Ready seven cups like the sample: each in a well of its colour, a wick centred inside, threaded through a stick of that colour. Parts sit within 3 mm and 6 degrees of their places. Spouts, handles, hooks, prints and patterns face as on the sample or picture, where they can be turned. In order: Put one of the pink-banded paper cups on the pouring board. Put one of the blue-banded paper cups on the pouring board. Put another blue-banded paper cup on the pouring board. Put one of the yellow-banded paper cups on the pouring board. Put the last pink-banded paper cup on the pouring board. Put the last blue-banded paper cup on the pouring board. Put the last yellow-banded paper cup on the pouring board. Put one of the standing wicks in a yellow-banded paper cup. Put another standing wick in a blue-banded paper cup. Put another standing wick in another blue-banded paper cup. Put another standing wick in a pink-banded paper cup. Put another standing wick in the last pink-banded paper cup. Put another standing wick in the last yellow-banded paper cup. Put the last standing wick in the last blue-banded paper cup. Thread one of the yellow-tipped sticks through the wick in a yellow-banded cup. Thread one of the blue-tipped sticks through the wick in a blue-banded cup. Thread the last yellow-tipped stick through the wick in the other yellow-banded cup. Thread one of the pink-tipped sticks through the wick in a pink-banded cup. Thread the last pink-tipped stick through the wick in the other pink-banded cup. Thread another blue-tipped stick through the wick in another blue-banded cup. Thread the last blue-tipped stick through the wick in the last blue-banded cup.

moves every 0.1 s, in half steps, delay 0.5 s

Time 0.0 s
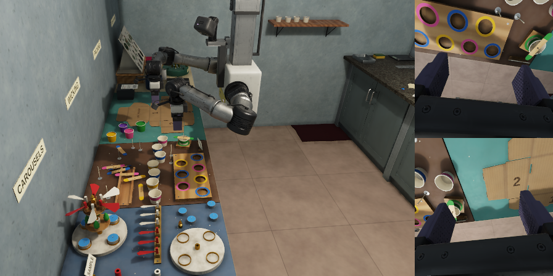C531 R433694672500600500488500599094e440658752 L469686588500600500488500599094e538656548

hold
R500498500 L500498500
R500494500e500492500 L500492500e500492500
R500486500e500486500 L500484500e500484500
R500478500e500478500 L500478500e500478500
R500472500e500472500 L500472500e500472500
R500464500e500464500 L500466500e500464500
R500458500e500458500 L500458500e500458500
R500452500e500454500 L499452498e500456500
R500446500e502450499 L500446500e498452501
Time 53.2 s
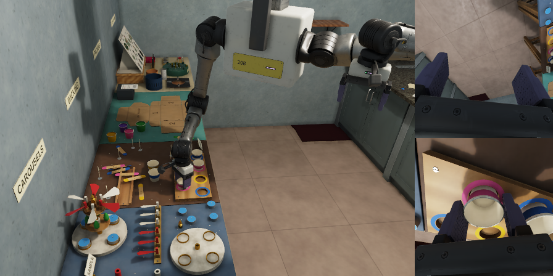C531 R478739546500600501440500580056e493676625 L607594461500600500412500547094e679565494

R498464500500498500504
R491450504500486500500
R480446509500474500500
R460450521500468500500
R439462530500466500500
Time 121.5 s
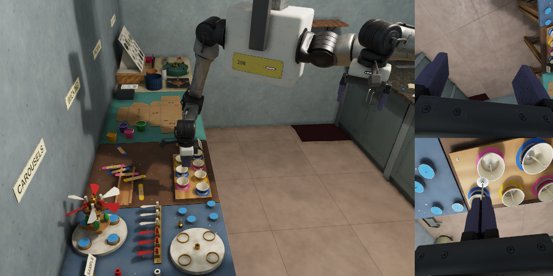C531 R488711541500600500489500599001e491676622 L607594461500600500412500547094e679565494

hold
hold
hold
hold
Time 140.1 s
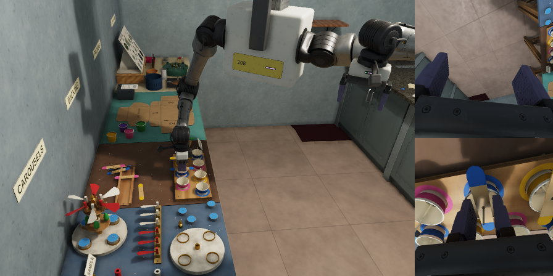C531 R476735569500600500488500599028e480666647 L607594461500600500412500547094e679565494

R500464500500502500504
R498454499500510500500
R495458497500520500500
R487470491500528500500
R478482485500534500500
R463490476500538500500
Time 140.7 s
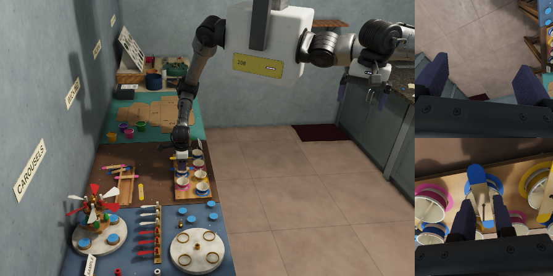C531 R476731569500600500489500599028e479665648 L607594461500600500412500547094e679565494

R453494469500538500500
R441494461500538500500
R431496456500538500500e486516446
R431498456500536500500
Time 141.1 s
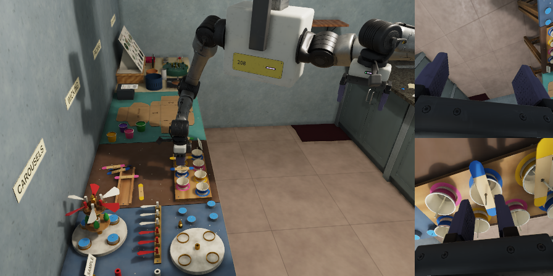C531 R472724566500600500511500599032e482666648 L607594461500600500412500547094e679565494

R434498459500536502500
R441500461500538502500
R443502463500538500500
R446504464500536500500
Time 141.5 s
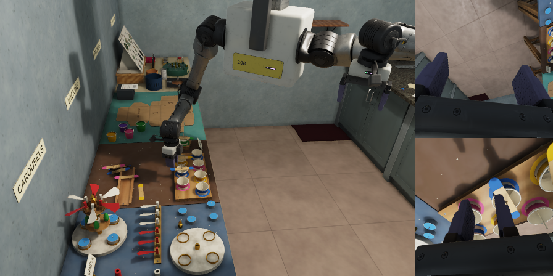C531 R461723559501600500535500594032e482670638 L607594461500600500412500547094e679565494

R446506466500536500500
R451510469500538500500
R456516472500538500500
R463520476500536502500
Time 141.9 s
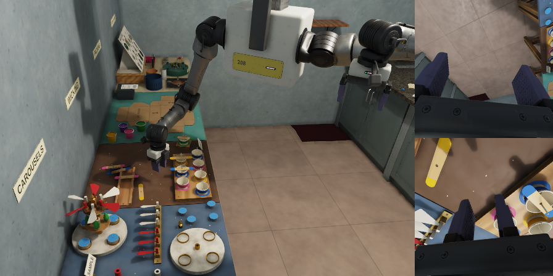C531 R448724551500600500558500581032e480672627 L607594461500600500412500547094e679565494

R468524481500536502500
R475528484500536500500
R480532486500538500500e502502468
R487536491500536500500
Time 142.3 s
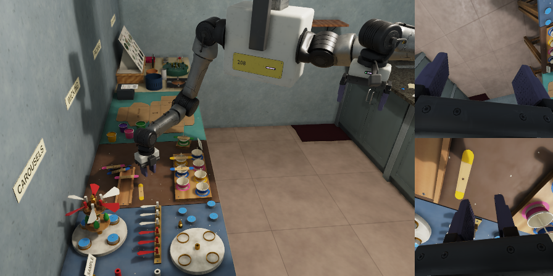C531 R438726545501600500578499562032e479674615 L607594461500600500412500547094e679565494

R491540496500534502500
R495538497500524502500
R497530497500514500500
R498516500500506500500
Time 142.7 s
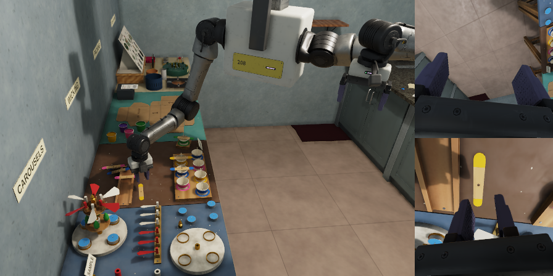C531 R432732541501600500592499540032e479674607 L607594461500600500412500547094e679565494

hold
hold
hold
R500512500
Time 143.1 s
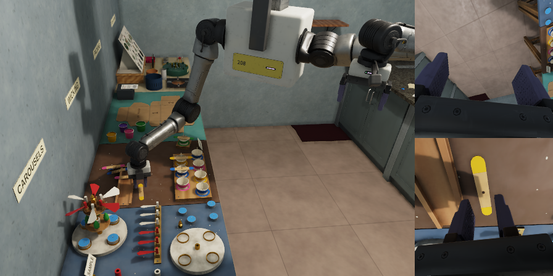C531 R431739540500600500598499522032e480674602 L607594461500600500412500547094e679565494

R500526500
R502532500
R500530498
R500524500
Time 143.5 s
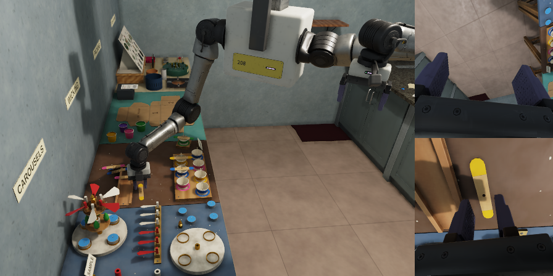C531 R431740540500600500598500521032e481674602 L607594461500600500412500547094e679565494

R500518500
hold
hold
hold
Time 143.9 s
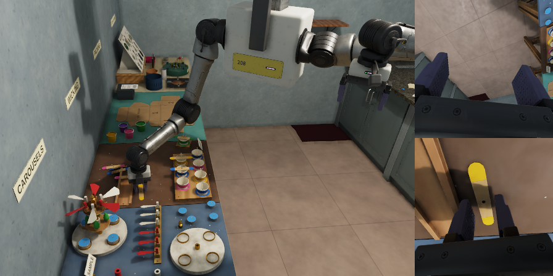C531 R431746540500600500598500521032e480674600 L607594461500600500412500547094e679565494

R500502500500500500485
hold
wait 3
R502502500500500500500
hold
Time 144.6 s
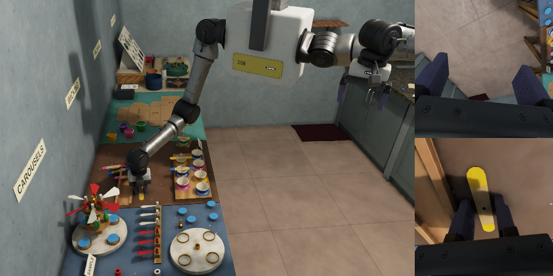C531 R431748540500600500598500521031e480674599 L607594461500600500412500547094e679565494

hold
hold
hold
R502482500
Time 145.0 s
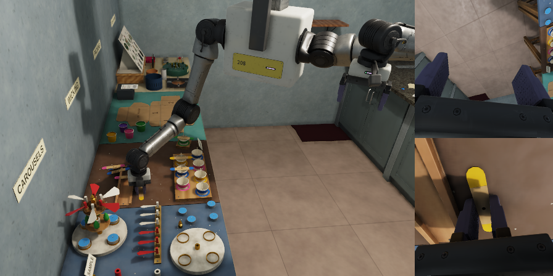C531 R431748540500600500598500521020e480674599 L607594461500600500412500547094e679565494

R502460501500498500500
R502440501500486500500
R505432503500472500500e490498535
R513430503500462500500
R522438507500460500500
R534446510500460498500
R540456512500462498500
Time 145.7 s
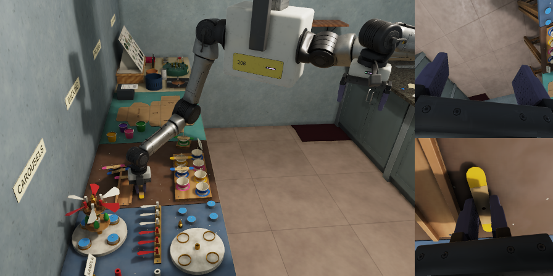C531 R431742540500600500597500523020e481675602 L607594461500600500412500547094e679565494

R547464515500462500500
R556472517500462500500
R567482520500462500500
R574490523500462500500e510496547
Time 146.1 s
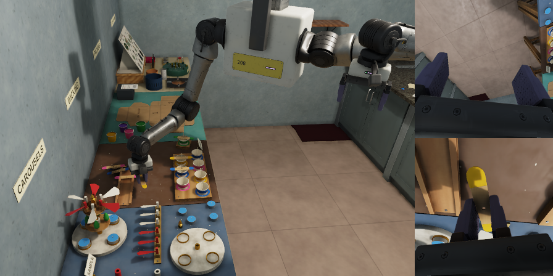C531 R435729541499600500588501547020e479674611 L607594461500600500412500547094e679565494

R578496523500460500500
R580498523500460498500
R584502524501462498500
R584502524500462500500
